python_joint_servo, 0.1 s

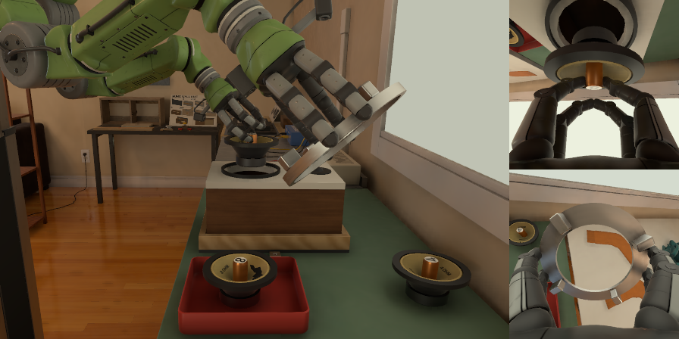R joints 38 -26 64 76 157 81 -136, 499 -529 325, 56 -45 -70, -36 -89 29, 126, tips 19 -81 142, 18 82 142, -18 82 141, -18 -81 143. L joints -29 -23 36 97 20 -73 -70, 508 -42 252, 64 -36 -68, 49 87 0, 19, tips 19 17 145, 18 -18 145, -18 -5 141, -18 5 141. Torso joints 842. Base. Camera 325 -914 395, 20 95 -25, 98 -20 2
right.servo_j([0.669, -0.453, 1.123, 1.326, 2.735, 1.412, -2.379])
right.gripper.move(0.126)
right.move_thumb(0.019, -0.081, 0.142)
right.move_index(0.018, 0.082, 0.142)
right.move_middle(-0.018, 0.082, 0.141)
right.move_ring(-0.018, -0.081, 0.143)
left.servo_j([-0.512, -0.409, 0.620, 1.695, 0.352, -1.270, -1.216])
left.gripper.move(0.019)
left.move_thumb(0.019, 0.017, 0.145)
left.move_index(0.018, -0.018, 0.145)
left.move_middle(-0.018, -0.005, 0.141)
left.move_ring(-0.018, 0.005, 0.141)
torso.move(0.842)
base.move(0.000, 0.000, 0.000)

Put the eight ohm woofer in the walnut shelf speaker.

right.servo_j([0.669, -0.455, 1.124, 1.328, 2.736, 1.413, -2.380])
right.move_thumb(0.019, -0.067, 0.148)
right.move_index(0.018, 0.058, 0.150)
right.move_middle(-0.018, 0.063, 0.148)
right.move_ring(-0.018, -0.059, 0.150)
left.servo_j([-0.522, -0.402, 0.564, 1.657, 0.314, -1.156, -1.254])
left.gripper.move(0.004)
left.move_thumb(0.019, -0.014, 0.128)
left.move_index(0.017, 0.026, 0.117)
left.move_middle(-0.018, 0.025, 0.120)
left.move_ring(-0.018, -0.025, 0.120)
